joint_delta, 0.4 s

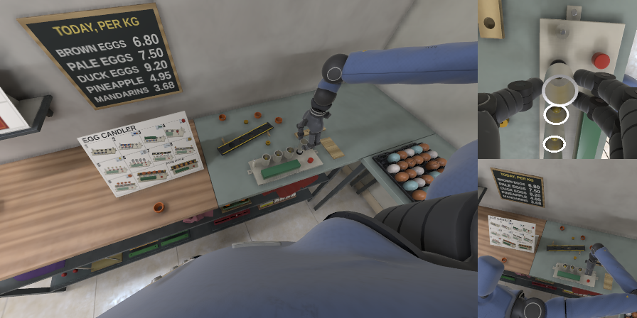R joints 100 69 -119 117 -71 -5 -48, 586 -472 105, -2 0 -100, -100 -8 2, 33, tips 0 -28 177, 15 28 178, -15 28 178. Torso joints 803. Base. Head -14 56. Camera 123 -27 786, 54 -13 -83, -25 -97 0

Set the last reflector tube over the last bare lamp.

R470492496483525488487484t500508498i500496499m500495499 B500500500
